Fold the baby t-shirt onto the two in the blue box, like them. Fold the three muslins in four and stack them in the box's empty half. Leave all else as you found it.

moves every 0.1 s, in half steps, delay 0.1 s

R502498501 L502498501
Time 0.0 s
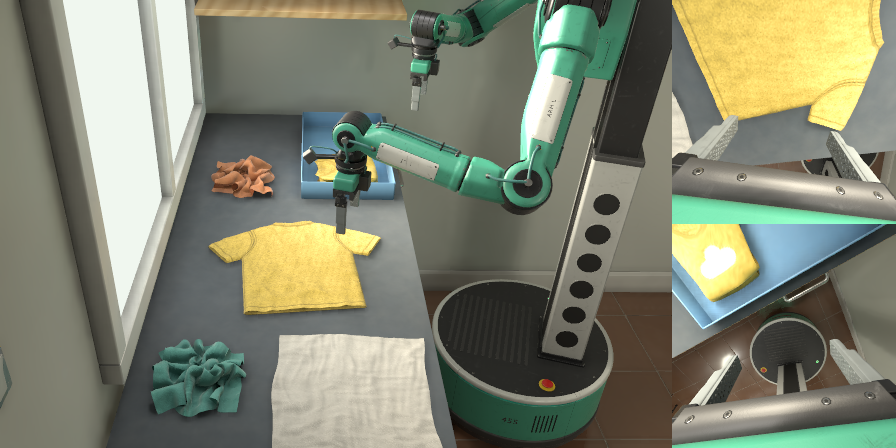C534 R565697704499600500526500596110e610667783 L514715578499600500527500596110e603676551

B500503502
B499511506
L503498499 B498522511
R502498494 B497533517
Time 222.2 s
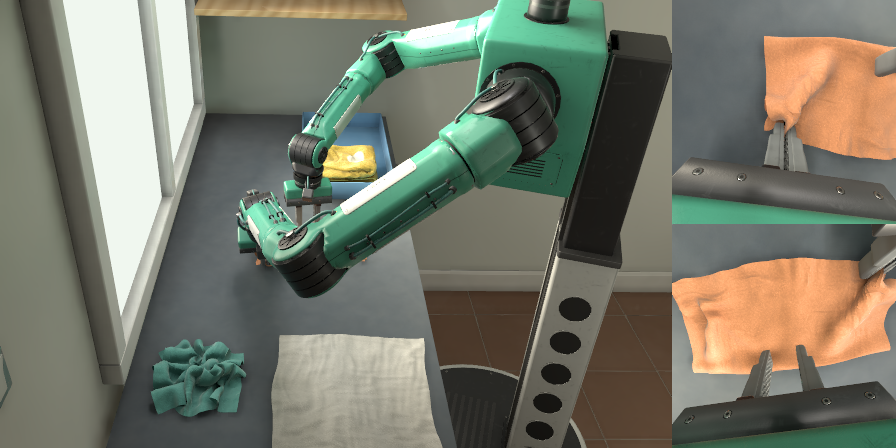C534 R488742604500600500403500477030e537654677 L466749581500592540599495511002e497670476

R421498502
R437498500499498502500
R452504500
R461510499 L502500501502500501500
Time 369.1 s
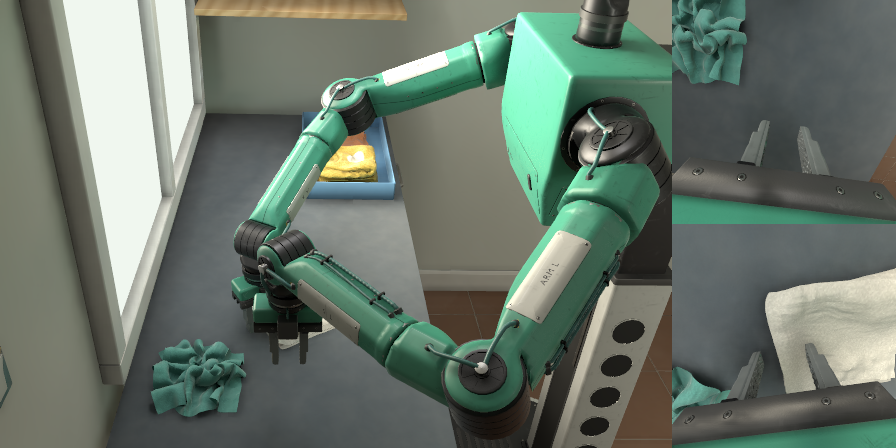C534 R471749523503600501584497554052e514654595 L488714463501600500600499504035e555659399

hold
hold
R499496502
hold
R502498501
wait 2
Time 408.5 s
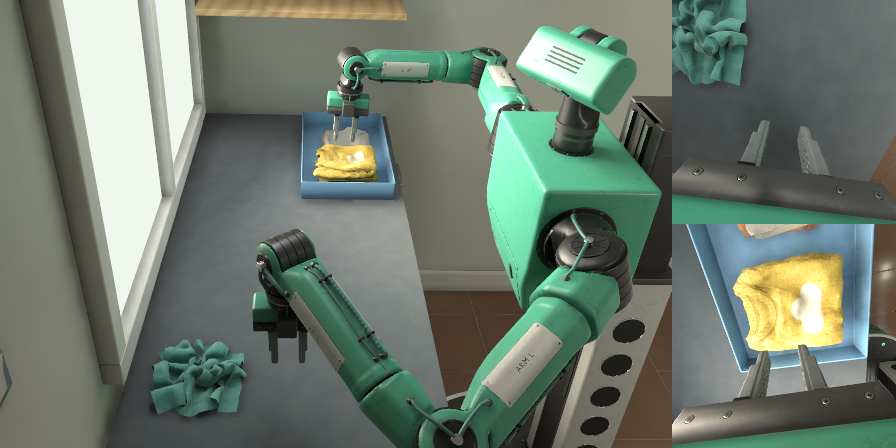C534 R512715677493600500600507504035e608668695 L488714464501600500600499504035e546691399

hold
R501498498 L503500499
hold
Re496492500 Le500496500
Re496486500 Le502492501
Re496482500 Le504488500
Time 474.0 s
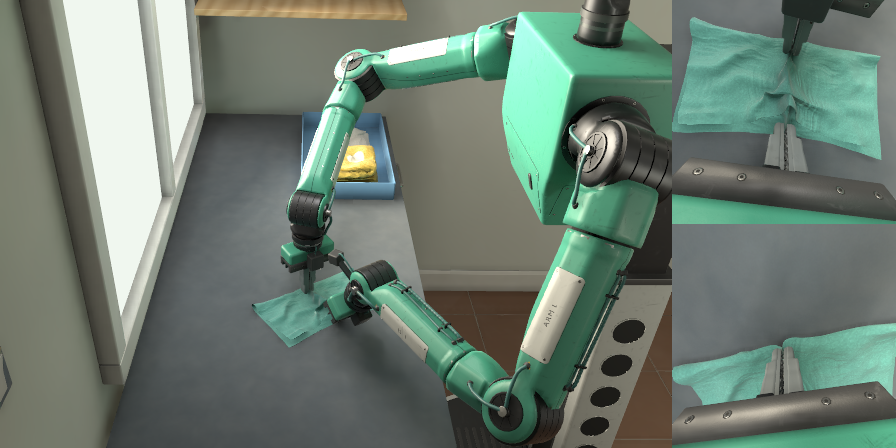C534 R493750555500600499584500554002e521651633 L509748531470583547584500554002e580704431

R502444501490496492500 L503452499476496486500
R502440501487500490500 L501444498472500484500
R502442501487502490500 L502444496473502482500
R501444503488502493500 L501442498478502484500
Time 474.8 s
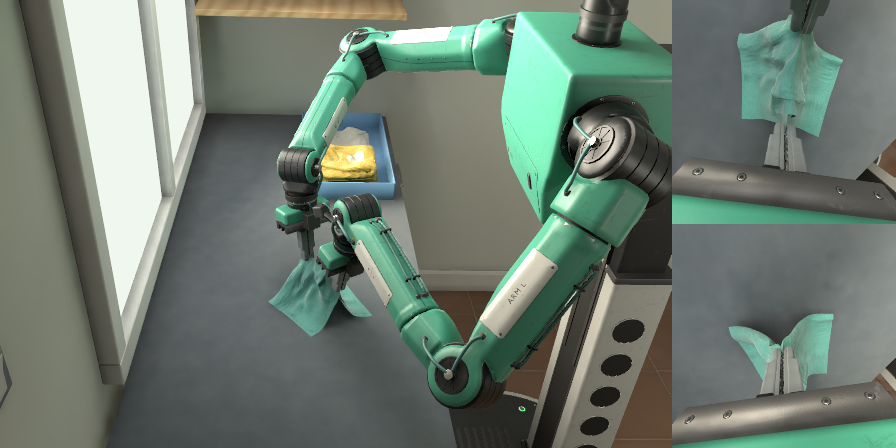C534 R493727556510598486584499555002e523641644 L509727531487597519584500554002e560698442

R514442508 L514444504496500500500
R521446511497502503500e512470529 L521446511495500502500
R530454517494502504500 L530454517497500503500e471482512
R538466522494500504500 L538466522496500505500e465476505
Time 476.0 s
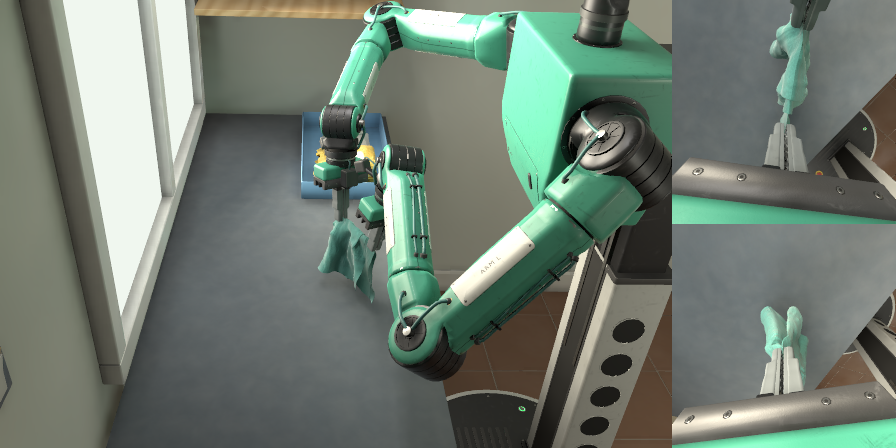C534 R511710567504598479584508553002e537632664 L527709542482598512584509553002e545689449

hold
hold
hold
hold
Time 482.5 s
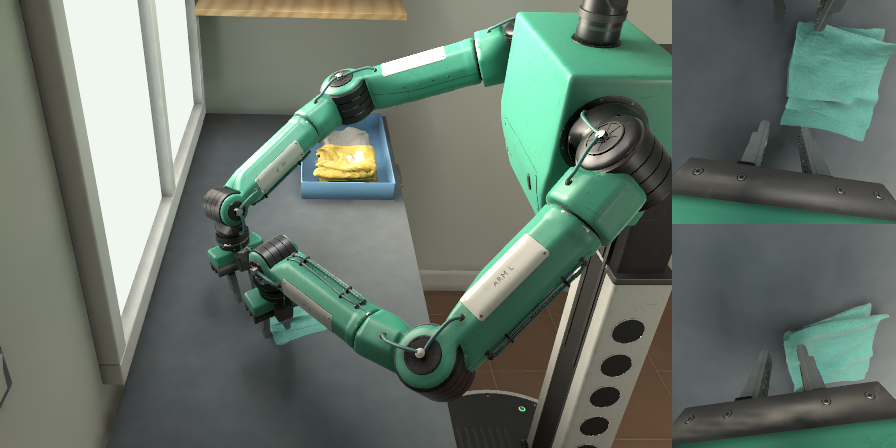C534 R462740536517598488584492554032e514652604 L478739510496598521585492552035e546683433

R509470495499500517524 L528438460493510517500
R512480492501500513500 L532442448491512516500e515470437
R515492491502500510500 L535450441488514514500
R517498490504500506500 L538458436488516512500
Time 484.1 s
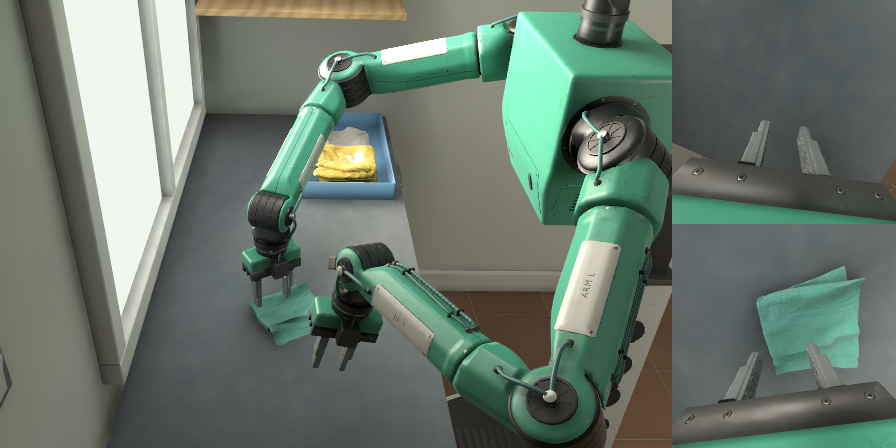C534 R476735528499600500585500553056e511643606 L505714461475597500596525513035e573658387

hold
hold
R512504498
R522510494
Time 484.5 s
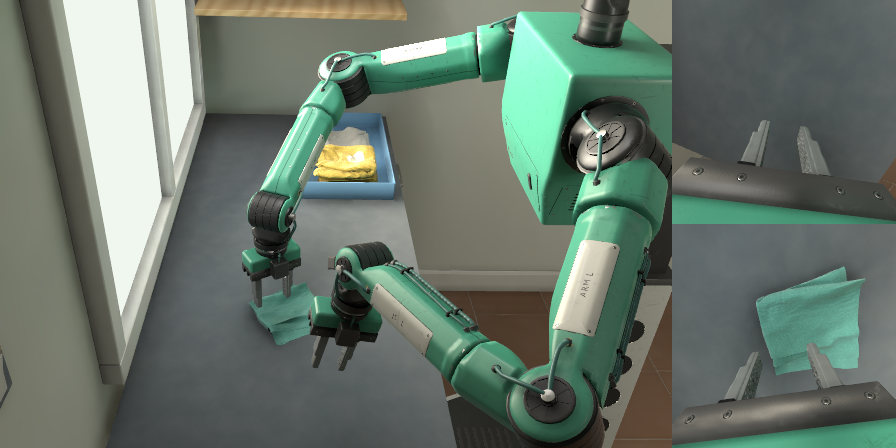C534 R476736528500600500585500553056e511643606 L504714461476597499596524513035e573658387

R529516493
R532520490501500498500
R534522490
R532524490 L502498501
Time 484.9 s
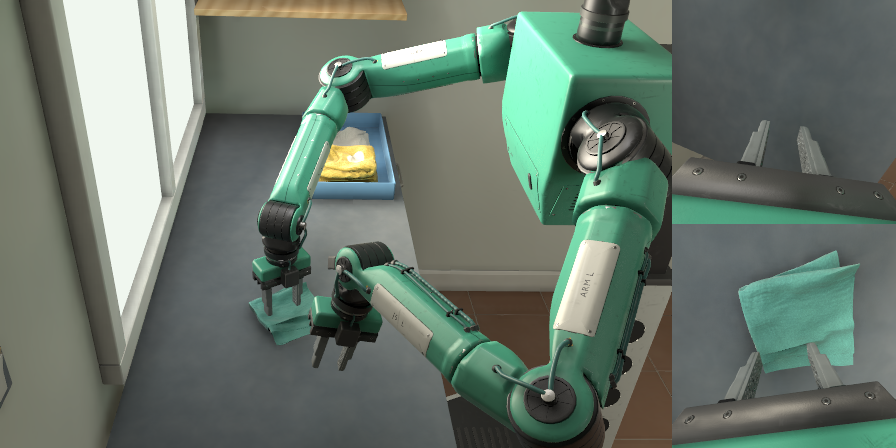C534 R482740525501600500584499554056e512646605 L505714461476597499596524513035e573658387

R529530493
R523534497
R514528502499500502500
R510520502
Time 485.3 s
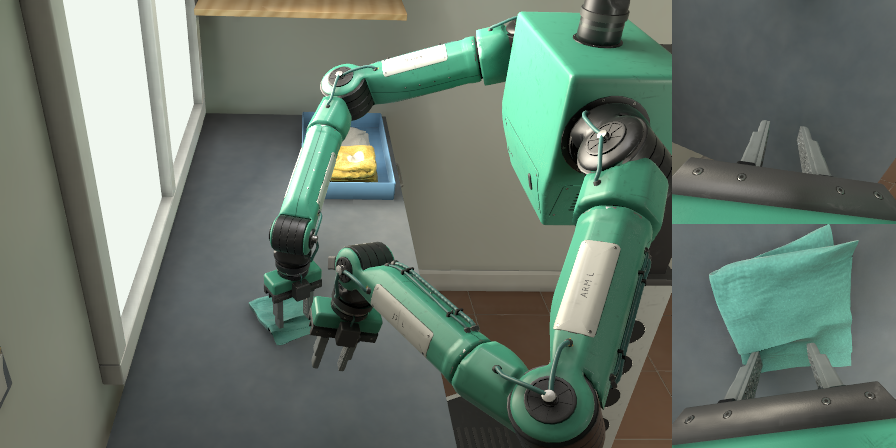C534 R487747524501600500585499553056e513650604 L505714461476597499596524513035e573658387

R506510502
hold
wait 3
R499498502
hold
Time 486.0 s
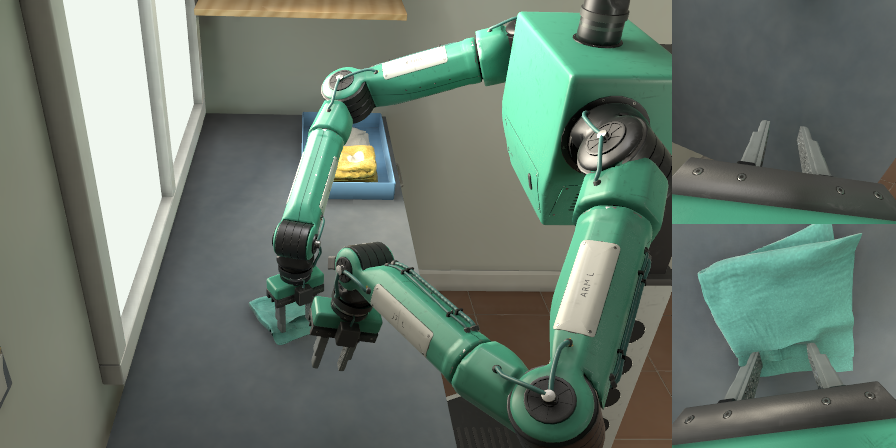C534 R488749524500600500584500554056e514651603 L505714461476597499596524513035e573658387

hold
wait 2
R501500503
hold
R502502501
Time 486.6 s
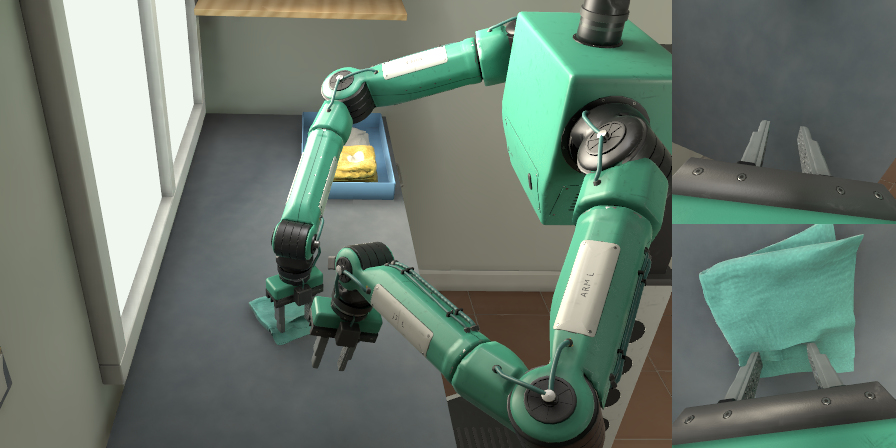C534 R488749524500600500584500554056e514651603 L505714461476597499596524513035e573658387

R502502501
R502502501
hold
R503502503
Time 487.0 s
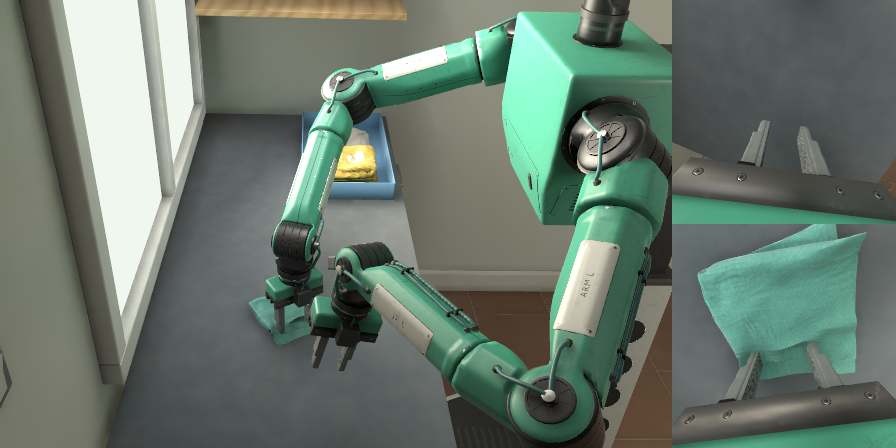C534 R488750524500600500584500554056e514652603 L505714461476597499596524513035e573658387

R504502500
R506502496
R508502492
R508502490
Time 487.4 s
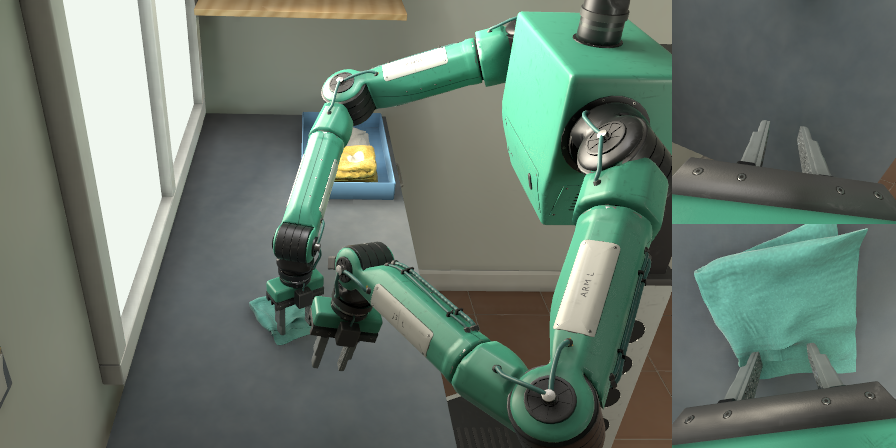C534 R488750523500600500584500553056e514652603 L505714461476597499596524513035e573658387

R510502491
R510502491
R510502491
R510502491
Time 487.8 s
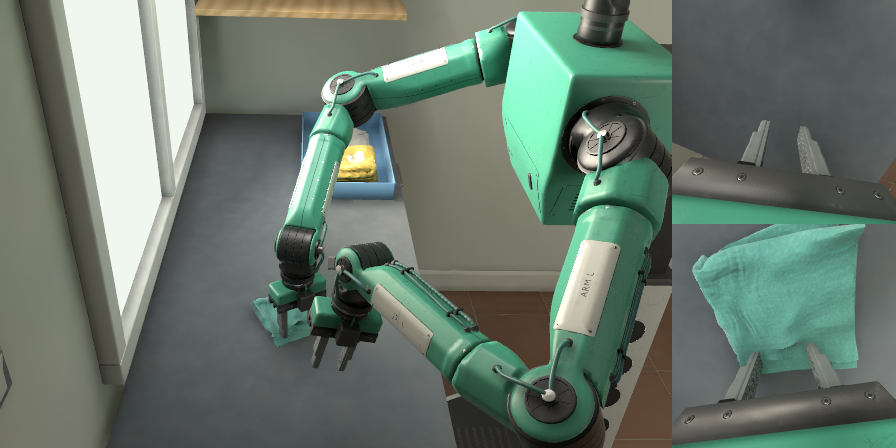C534 R489751521500600500585500553056e514653601 L505714461476597499596524513035e573658387

R509502493
hold
hold
hold
R502486501
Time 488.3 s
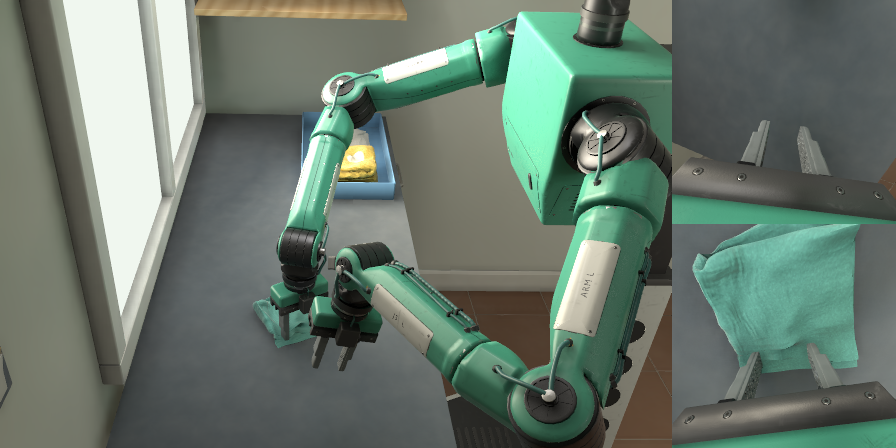C534 R490751520499600500585500553056e514653600 L505714461476597499596524513035e573658387

R502472501499500497500
R497460501
R490456504
R475462509
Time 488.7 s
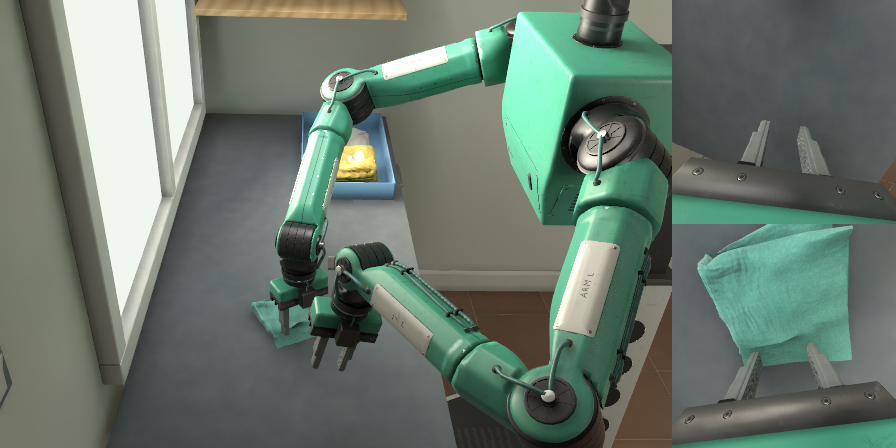C534 R490746519501600500585500553056e513650601 L504714461476597499596524513035e573658387

R465472511
R458480513
R453486513
R453492513
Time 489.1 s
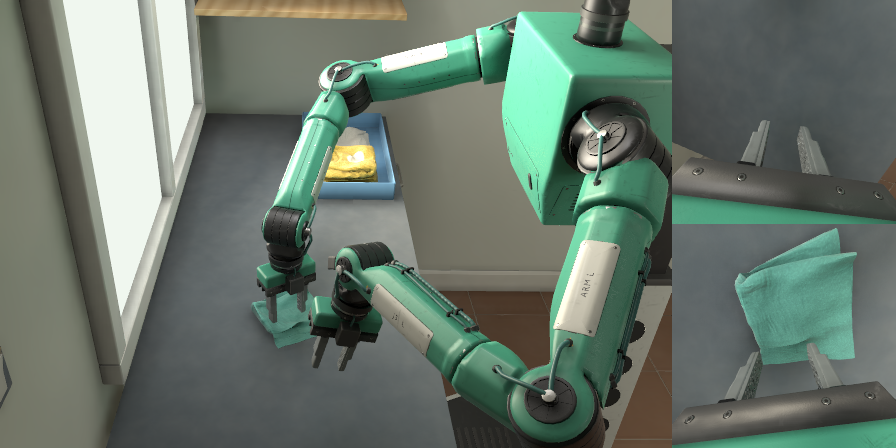C534 R483739521501600500585500553056e512647602 L505714461476597499596524513035e573658387

R455494514
R465496511
R475496509
R489498506
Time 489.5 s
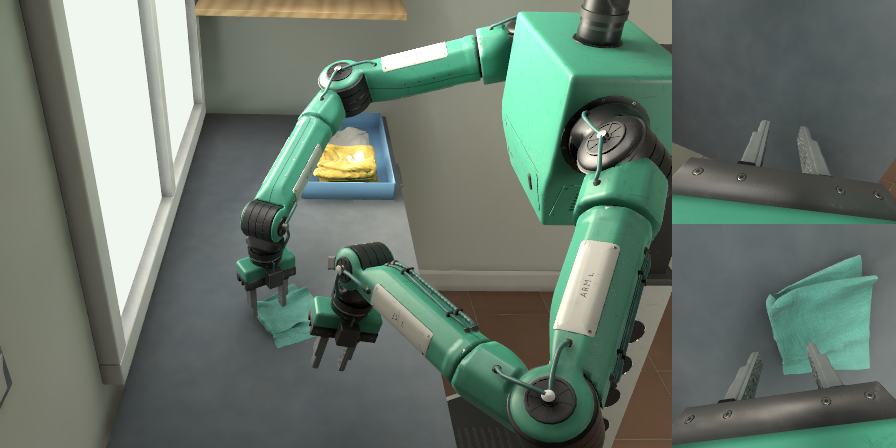C534 R473738524501600500585499553056e512646601 L504714461476597499596524513035e573658387

hold
hold
hold
R503510503
R505524504501500498500
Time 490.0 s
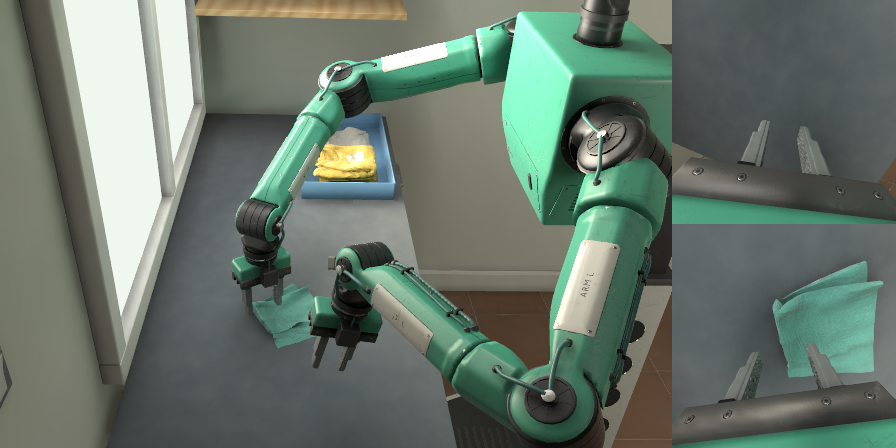C534 R471738524501600500585499553056e512646600 L505714461476597499596524513035e573658387

R507536505
R507540505503500499500
R505536504
R502524501
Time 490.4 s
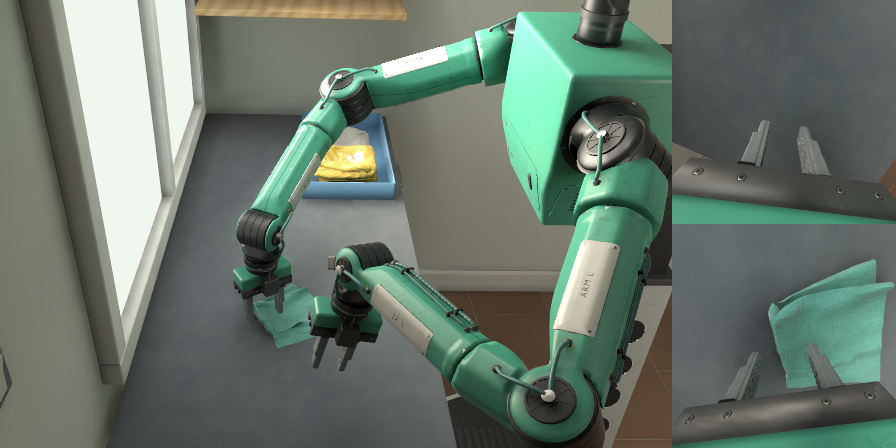C534 R472746525502600501585498553056e513651598 L505714461476597499596524513035e573658387

R501512503
hold
hold
hold
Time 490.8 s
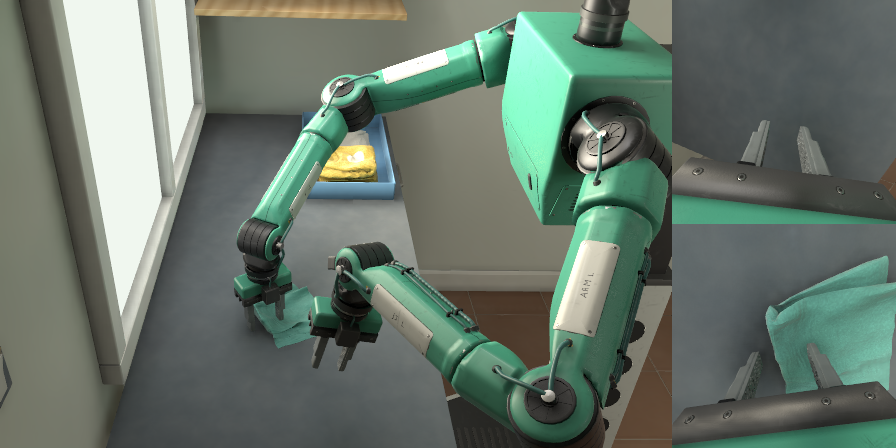C534 R472750525502600501585497553056e514653597 L505714461476597499596524513035e573658387

R502498501
R502502501
R502506501
R503506503
R503506503
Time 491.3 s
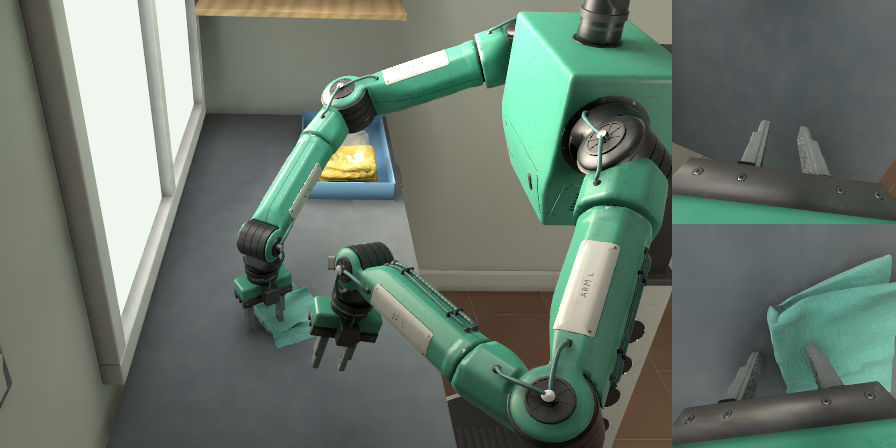C534 R472751525502600501584498553056e514653596 L505714461476597499596524513035e573658387

R501506503
R501508503
hold
R503506503
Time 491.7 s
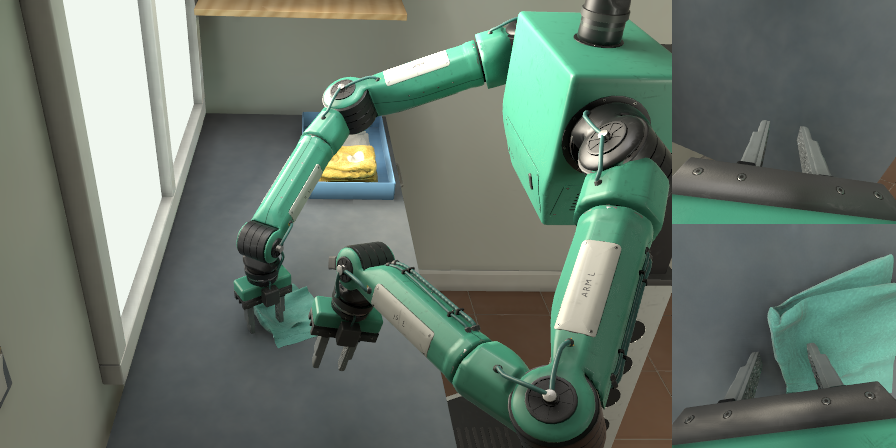C534 R472751525502600501585497553056e514654596 L505714461475597499596524513035e573658387

hold
hold
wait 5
R503506503500500500496
R505506504
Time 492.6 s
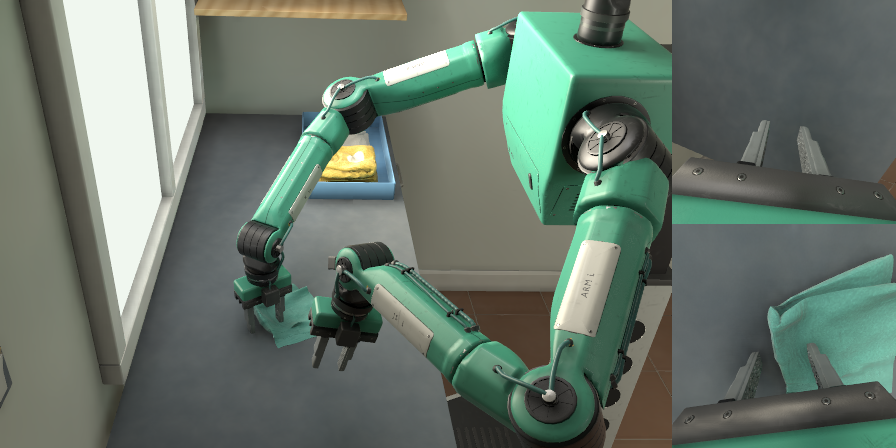C534 R472751525502600501585497553056e514654596 L505714461476597499596524513035e573658387

R507506505500500500494
R508506506
R507504505499500502496
R508506506
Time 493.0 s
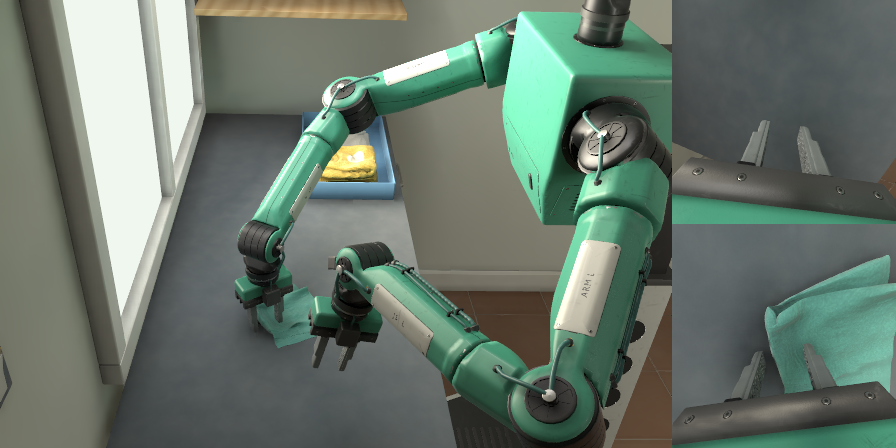C534 R473751525503600502584497553047e514654596 L505714461476597499596524513035e573658387

R507506505500500500496
R508506506
R507506505497500501496
R508506506
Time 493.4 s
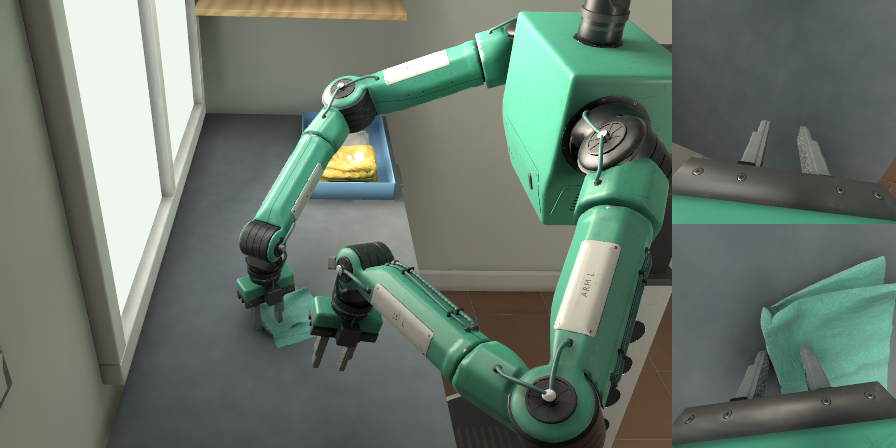C534 R474751526503600502584497553039e514654597 L505714461476597499596524513035e573658387

R507506505500500500495
R508506506
R507506505500500500496
R508506506
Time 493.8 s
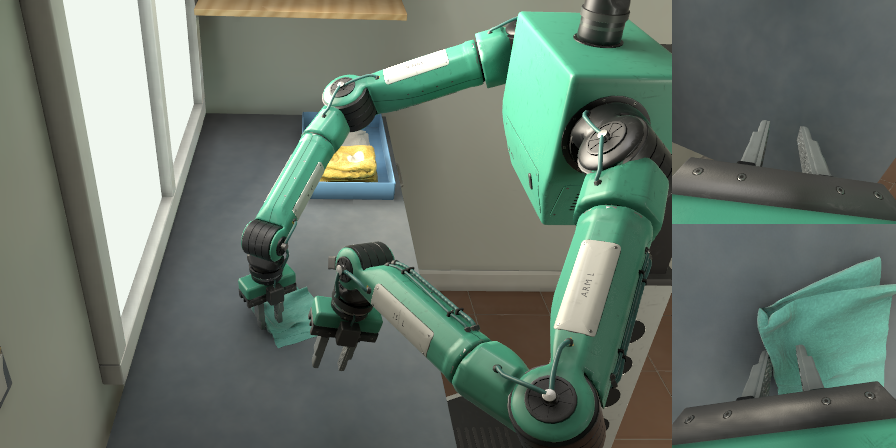C534 R474751526503600502584497554029e514654598 L505714461476597499596524513035e573658387

R508506506499500502495
R508506506
R507506505498500499496
R508506506
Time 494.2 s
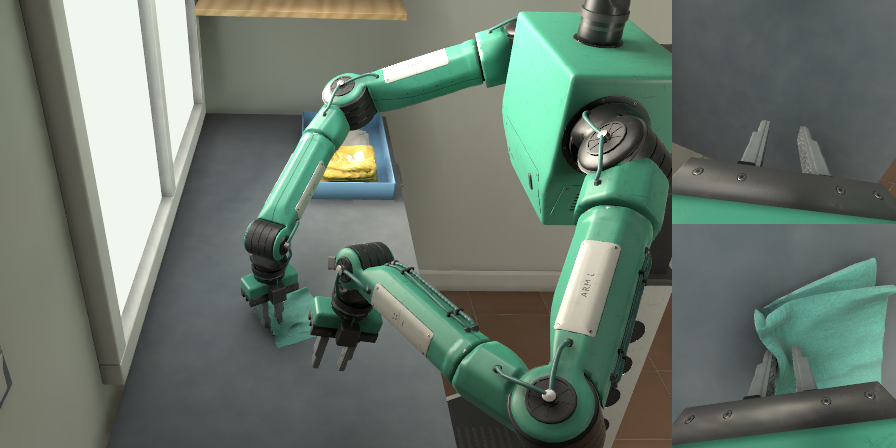C534 R475751527502600502584497554021e514653599 L505714461476597499596524513035e573658387

R508506506500500500495
R510508508
R508508508500500500496
R510506508
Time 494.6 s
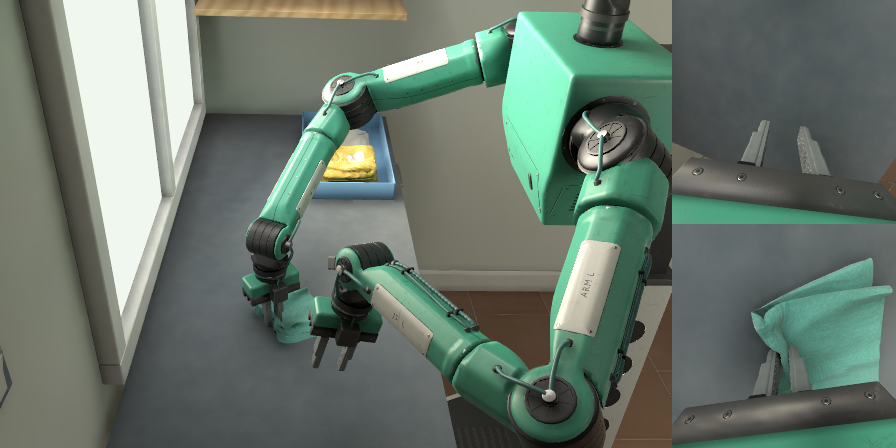C534 R476751527502600501584498554013e514653600 L505714461476597499596524513035e573658387

R510506508500500500497
R510508508
R510508508
R510508508
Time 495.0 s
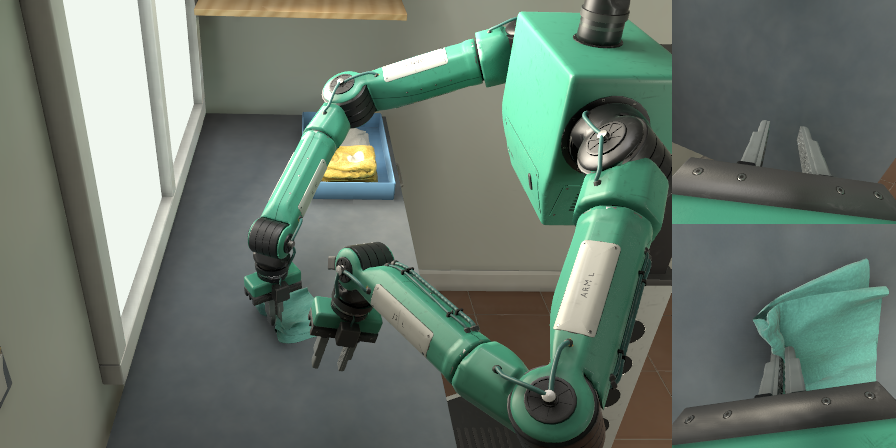C534 R477751528502600501584498554004e514653602 L505714461476597499596524513035e573658387

R510506508
hold
R507508505
hold
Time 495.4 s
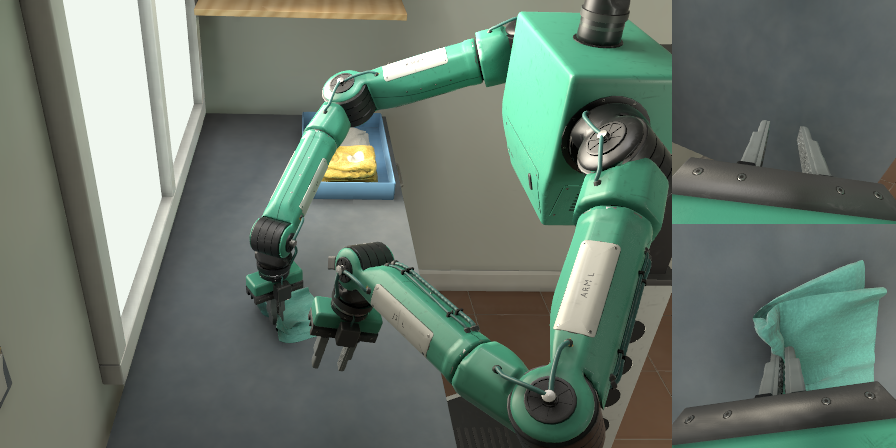C534 R478751528502600501584498554004e514653603 L505714461476597499596524513035e573658387

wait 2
R505490504
R507482505
R508470506499502502495
R510462506
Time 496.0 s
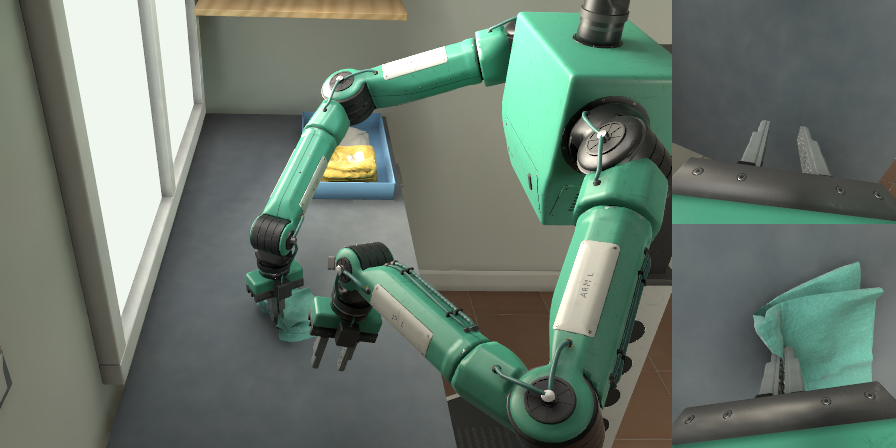C534 R478749529502600501584498554003e514652603 L504714461476597499596524513035e573658387

R510458508498500504500
R512460507
R513462510497500503500
R514464508496500505500
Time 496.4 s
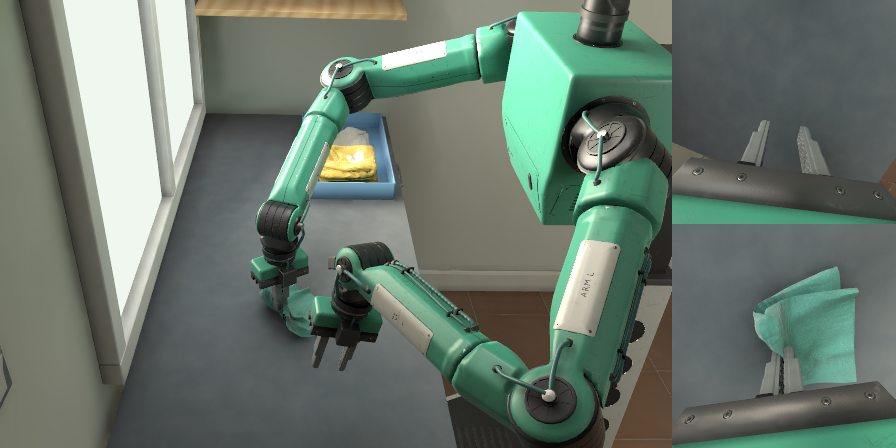C534 R480741530500600500585500553003e513647609 L505714461476597499596524513035e573658387

R514470508498500506500
R510478506498500504500
R507488505
hold
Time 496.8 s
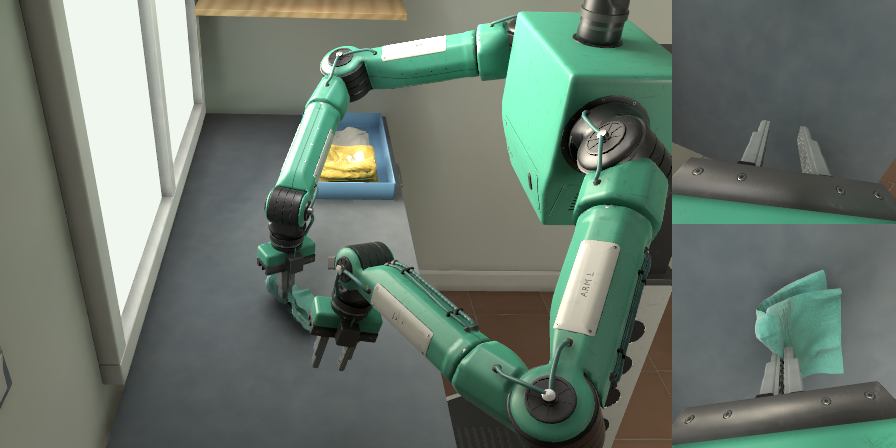C534 R482735531496600498585504553003e512643614 L505714461476597499596524513035e573658387

hold
hold
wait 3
Re500504500 Le497506501
Re499506502 Le496508500
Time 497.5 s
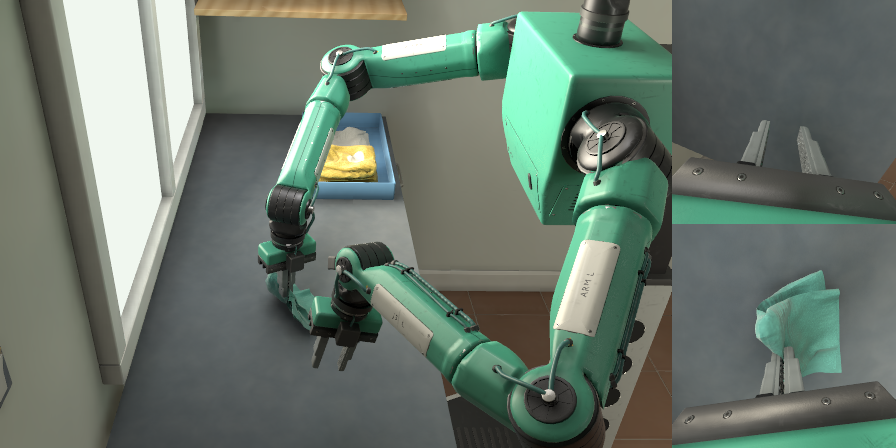C534 R483734531496600498585504553003e512642614 L505714461476597499596524513035e573658387

Re499508502 L501496503e496512500
Re498508504 Le494514500
R501496503e498510504 Le494516500
R502496501e498514506 Le494520500
